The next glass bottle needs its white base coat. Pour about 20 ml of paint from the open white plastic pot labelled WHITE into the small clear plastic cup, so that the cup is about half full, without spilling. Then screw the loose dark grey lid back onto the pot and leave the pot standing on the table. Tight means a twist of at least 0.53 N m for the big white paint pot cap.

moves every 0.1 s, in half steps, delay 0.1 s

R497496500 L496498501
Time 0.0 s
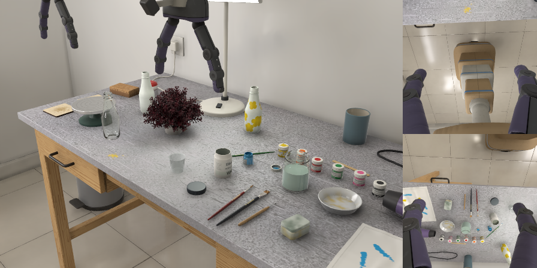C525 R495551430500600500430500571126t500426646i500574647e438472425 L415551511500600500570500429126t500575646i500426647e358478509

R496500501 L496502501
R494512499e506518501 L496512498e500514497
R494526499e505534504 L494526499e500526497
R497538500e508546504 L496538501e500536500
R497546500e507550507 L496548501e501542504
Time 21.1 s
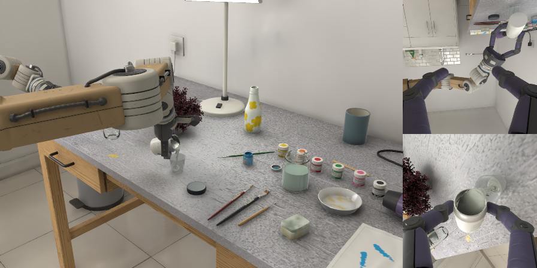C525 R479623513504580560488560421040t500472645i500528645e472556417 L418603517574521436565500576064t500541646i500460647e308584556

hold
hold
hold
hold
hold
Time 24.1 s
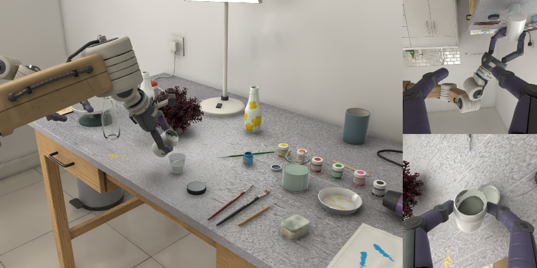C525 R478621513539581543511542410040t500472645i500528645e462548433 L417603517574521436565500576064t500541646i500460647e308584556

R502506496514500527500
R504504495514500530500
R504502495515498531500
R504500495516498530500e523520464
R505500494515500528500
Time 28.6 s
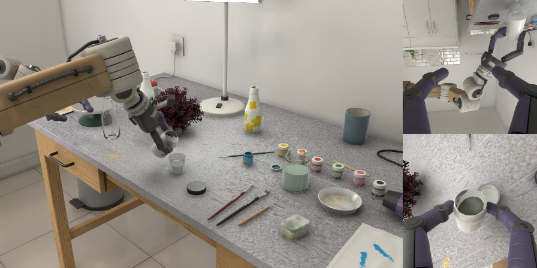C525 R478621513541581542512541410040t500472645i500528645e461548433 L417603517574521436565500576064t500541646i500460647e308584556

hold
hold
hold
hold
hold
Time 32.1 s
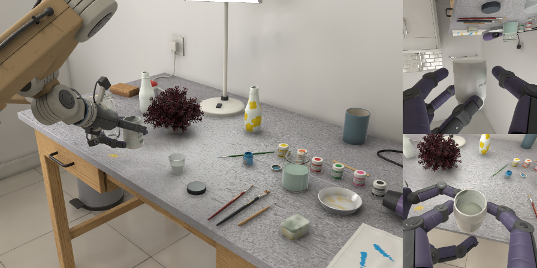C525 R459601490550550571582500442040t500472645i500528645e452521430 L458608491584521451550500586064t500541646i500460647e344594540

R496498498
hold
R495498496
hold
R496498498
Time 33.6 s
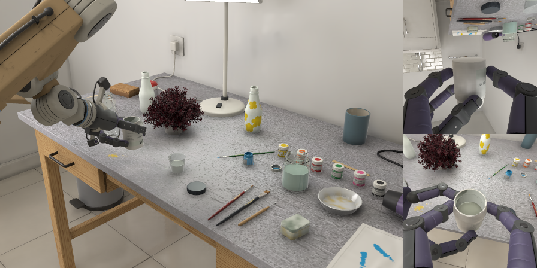C525 R458601490550550571582500442040t500472645i500528645e451521430 L458609491584521451550500586045t500531646i500469647e344594540

Lt500488497i500519495
Lt500478492i500532488
Lt500473490i500538484
hold
Lt500473490i500538483
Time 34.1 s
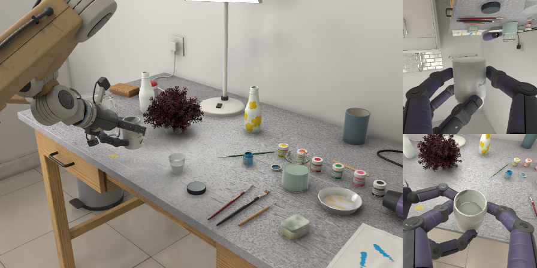C525 R458601490550550571582500442040t500472645i500528645e451521430 L458609491584521451550500586040t500528646i500471646e344594540

Rt500525491i500465486
Rt500512497i500482495 Lt500474490
Rt500499500i500500501
Rt500498500i500502500
Rt500496500i500504500
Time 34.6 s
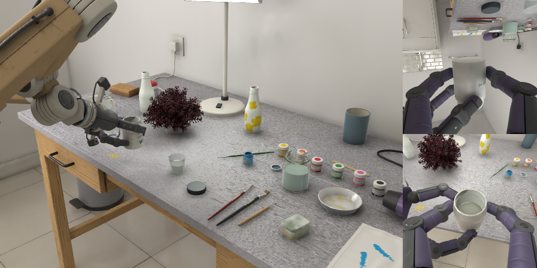C525 R458601490550550571582500442042t500471645i500529646e451521430 L458609491584521451550500586040t500528646i500471646e344594540

Rt500489500i500511500
Rt500484500i500515500
Rt500489500i500511500
hold
hold
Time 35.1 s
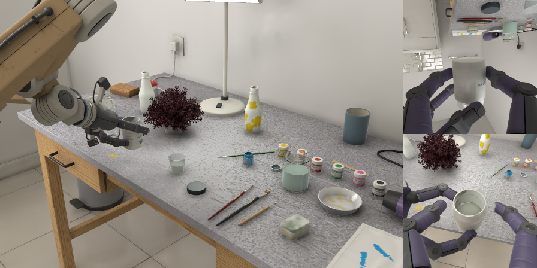C525 R458601490550550571582500442070t500456646i500542646e451521430 L458609491584521451550500586040t500528645i500471646e344594540

hold
hold
R496496498t500500501
R496486498
R498472497
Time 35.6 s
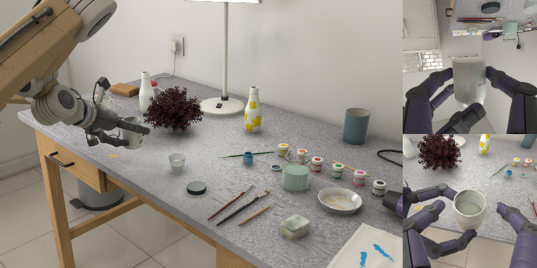C525 R458601490550550571582500442072t500455646i500544646e451521430 L458609491584521451550500586040t500528645i500471646e344594540

R514454495497500502500
R535440490491498504500
R564444486481494511500
R590462482472490520500e569526353
R607486481464488525500
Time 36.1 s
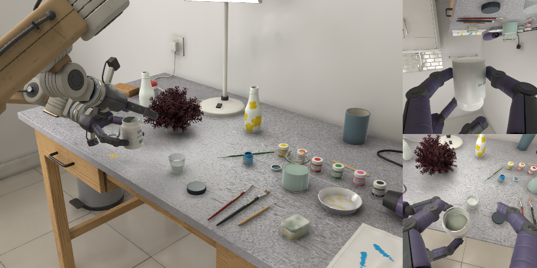C525 R466590488547557567582499443072t500455646i500544646e462518409 L458608491585521451550500586040t500528645i500471646e344594540

R608510482458484527500
R591540487455484527500
R573570490452484526500
R553594495451484525500 L496496501
R533604498453486521500
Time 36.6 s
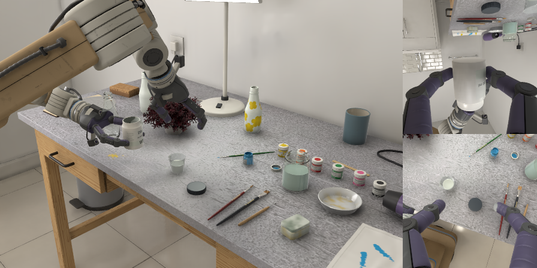C525 R492598484522588543589500454072t500455646i500544646e469525401 L458609491584521451550500586040t500528645i500471646e344594540

R516600501462490515500
R505594504471492511500
R501574502482496506500
R497552500491498501500
R496528498
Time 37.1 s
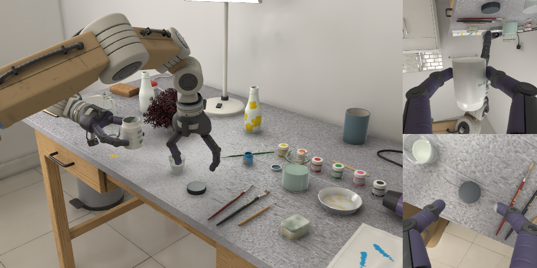C525 R497624484505599514593501463072t500455646i500544646e464539427 L458609491584521451550500586040t500528645i500471646e344594540

hold
R499500498
hold
hold
R497508500t500504500i500495501
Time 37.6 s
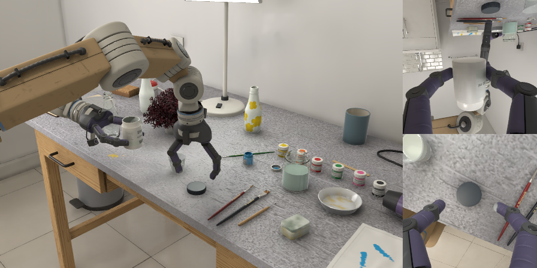C525 R497628484505599513593500463072t500455646i500544646e463542429 L458608491584521451550500586040t500528645i500471646e344594540

R498520501
R500532503t500504499i500495500
R501538504i500496500
R499536506t500508499i500488498
R500524503t500503500i500495500
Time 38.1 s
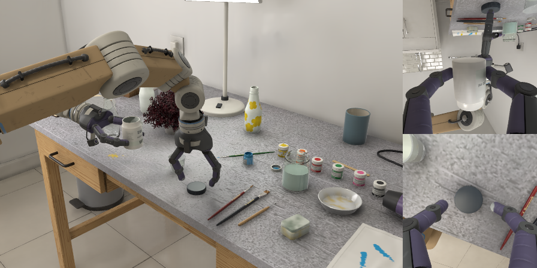C525 R497635485505599513593500463062t500460646i500539647e463547431 L458609491584521451550500586040t500528645i500471646e344594540

R497514500t500500501i500502500
R497508500
Rt500498500
R498502497i500504501
Ri500504501
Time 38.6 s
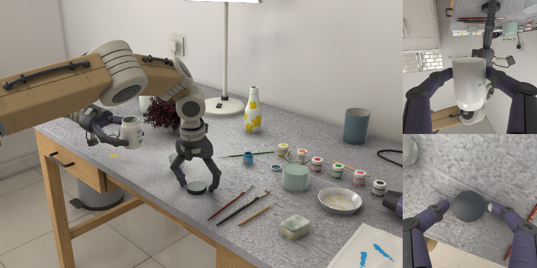C525 R498639486505599513593500463057t500462646i500536646e463550432 L457608491584521451550500586040t500528645i500471646e344594540

hold
Rt500504500i500497501
Rt500512501i500489501
R496500498t500512500
R496500498t500511500i500489500
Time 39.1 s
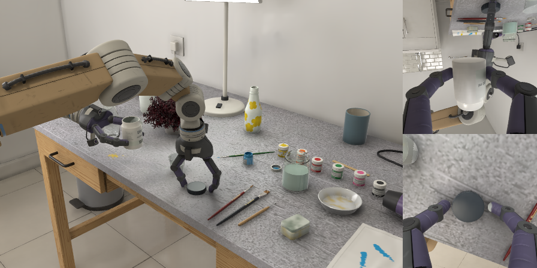C525 R498639486506599513593499463053t500465646i500534647e463550432 L458608491584521451550500586040t500528645i500471646e344594540

Rt500503499i500494499
Rt500506498i500488497
Rt500509497i500484495
hold
R495500496t500511497i500484496
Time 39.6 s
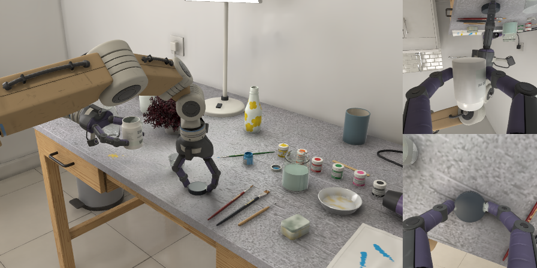C525 R498639486506599513593499463043t500470646i500530646e462550432 L458609491584521451550500586040t500528645i500471646e344594540

hold
R495498496
R495494496
R495488496
R498480497
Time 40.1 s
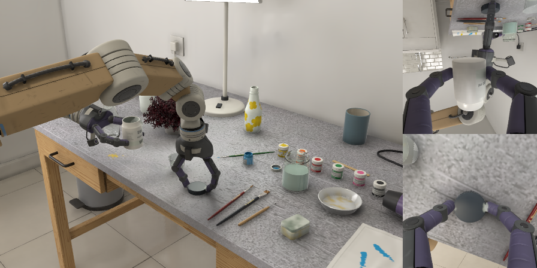C525 R498639486505599513593500463043t500470646i500529646e463550432 L458609491584521451550500586040t500528645i500471646e344594540

R498476497
R496482498
hold
R496496498
hold
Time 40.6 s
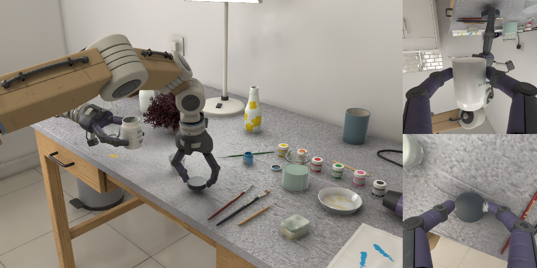C525 R498636486505599513593500463043t500470646i500529646e463548432 L458608491584521451550500586040t500528645i500471646e344594540

hold
hold
hold
hold
R498480497
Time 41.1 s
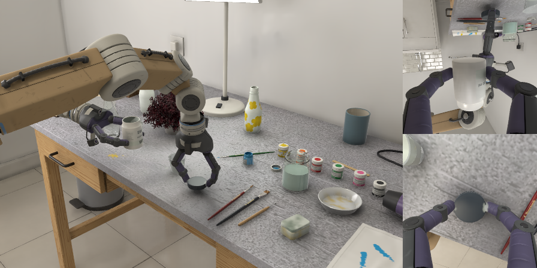C525 R498636486505599513593500463043t500470646i500529646e463548432 L458608491584521451550500586040t500528645i500471646e344594540

R498456497
R495424496
R493400497500498500500
R484386499500488500500
R471382501500478500500
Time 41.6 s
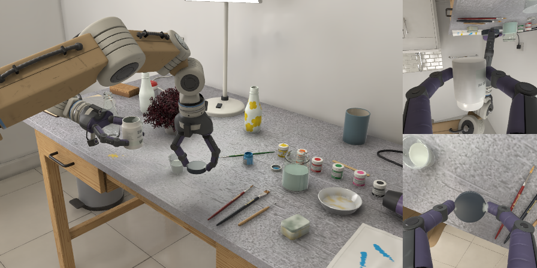C525 R498622486505599513593500464043t500470646i500529646e461539430 L458608491584521451550500586040t500528645i500471646e344594540

R451390503498468501500
R432402504498462501500
R416412506498458501500
R405424508498460501500
R397430510500470503500
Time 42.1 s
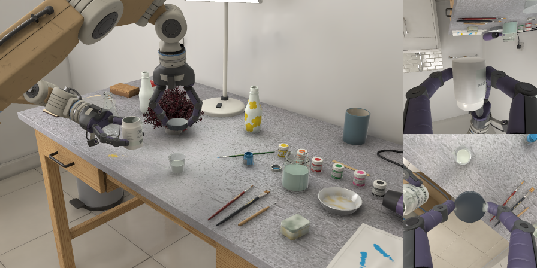C525 R481592488501599514600499496043t500470646i500529646e451516426 L458609491584521451550500586040t500528645i500471646e344594540

R397442510500482503500
R411476509
R429508507498496501500
R461522503
R486522500
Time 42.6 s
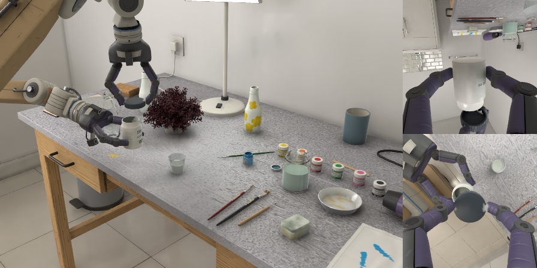C525 R460584490499599514600499508043t500470646i500529646e447511424 L457608491584521451550500586040t500528645i500471646e344594540

R496514498
hold
hold
hold
hold
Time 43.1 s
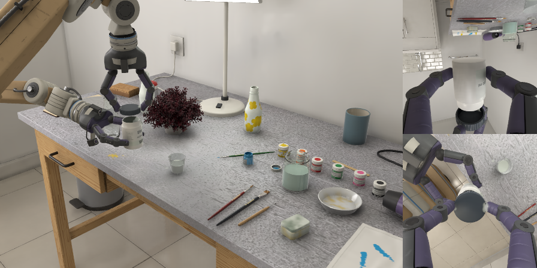C525 R458588490499599514600500509043t500470646i500529646e448512424 L458608491584521451550500586040t500528645i500471646e344594540

hold
R500498497
hold
hold
hold
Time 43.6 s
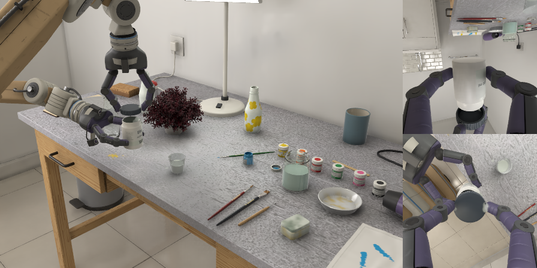C525 R459588490499599514600500509043t500470646i500529646e448512424 L458609491584521451550500586040t500528645i500471646e344594540

R496504501
R494510502
R496516501
R497520500
R497518500
